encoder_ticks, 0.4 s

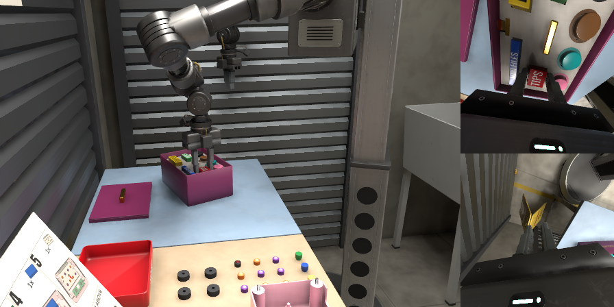R joints 94 40 -113 114 -70 -5 -75, 461 -280 257, 0 0 -100, -84 54 0, 19. L joints 71 35 -117 111 -60 -27 -60, 375 250 96, -1 1 -100, -68 -73 0, 37. Torso joints 928. Base. Camera -83 1327 553, 30 -89 -33, -95 -31 -2
3121,2505,763,3344,1249,1990,1195,19,2860,2444,715,3307,1370,1744,1360,37,928,0,0,2048

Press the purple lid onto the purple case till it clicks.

3121,2505,763,3344,1249,1990,1195,19,2901,2463,726,3318,1346,1783,1341,37,928,0,0,2048
